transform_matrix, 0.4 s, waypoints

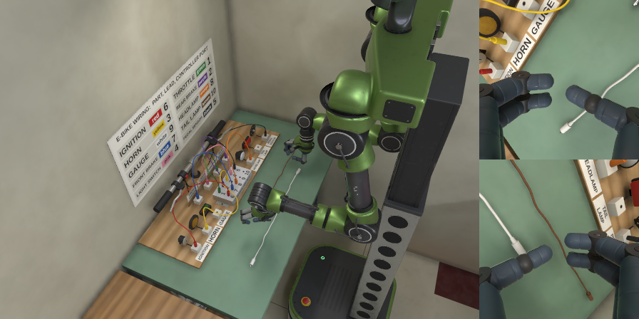R 376 -201 87, 51 -2 -86, 80 -36 48, 13, tips 0 -16 129, 12 14 131, -12 14 131. L 389 204 100, 52 3 -86, -72 -53 -45, 13, tips 0 15 130, 12 -14 130, -12 -15 131. Base. Camera -56 1001 1390, 35 -60 -72, -90 -44 -7
right matrix: 0.319 0.798 0.511 0.376 0.933 -0.360 -0.020 -0.201 0.168 0.483 -0.859 0.087; gripper: 0.013; thumb: 0.000 -0.016 0.129; index: 0.012 0.014 0.131; middle: -0.012 0.014 0.131
left matrix: 0.467 -0.717 0.517 0.389 -0.847 -0.531 0.029 0.204 0.254 -0.452 -0.855 0.100; gripper: 0.013; thumb: 0.000 0.015 0.130; index: 0.012 -0.014 0.130; middle: -0.012 -0.015 0.131
base: 0.000 0.000 0.000

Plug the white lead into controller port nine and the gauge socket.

right matrix: 0.117 0.922 0.370 0.351 0.985 -0.062 -0.159 -0.207 -0.124 0.383 -0.915 0.053; thumb: 0.000 -0.016 0.130; middle: -0.012 0.015 0.131
left matrix: 0.181 -0.925 0.335 0.350 -0.978 -0.132 0.162 0.299 -0.106 -0.357 -0.928 0.057; gripper: 0.012; middle: -0.012 -0.014 0.130
